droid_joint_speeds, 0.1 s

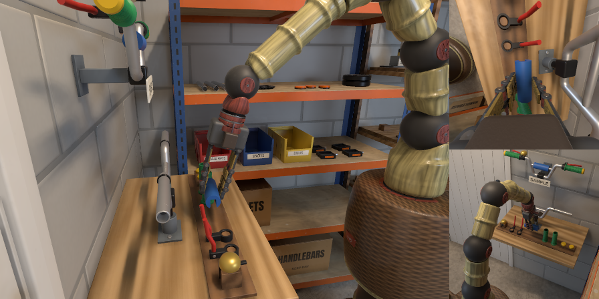R joints -11 15 18 97 -4 34 -83, 655 112 110, 26 1 -97, 96 13 26, 36. Torso joints 155. Base. Camera 639 767 435, -2 -95 -32, -100 2 0

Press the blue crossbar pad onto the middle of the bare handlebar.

[0.01, 0.15, -0.30, -0.50, 0.12, 0.74, -0.22, 0.79, 0.000, 0.000, 0.000, 0.00]
